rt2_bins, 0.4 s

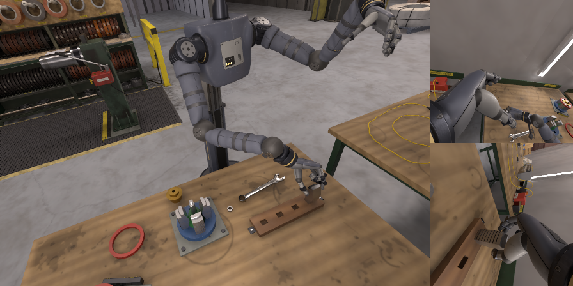R 685 -132 88, 64 -16 -75, 25 97 0, 47, tips 15 16 124, 23 78 125, 6 77 125, -10 40 66, -21 39 59. L 616 96 516, -4 -80 -59, -100 7 -2, 96, tips 15 12 123, 21 -106 124, 4 -106 125, -13 -107 122, -28 -104 102. Camera 886 -656 722, -65 42 -63, 61 79 -10

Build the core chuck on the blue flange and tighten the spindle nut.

0 128 128 128 128 128 128 164 128 133 128 128 126 128 128 125 128 128 128 128 128 128 128 128 128 128 128 128 128 0 128 128 128 128 128 128 128 128 128 128 128 128 128 128 128
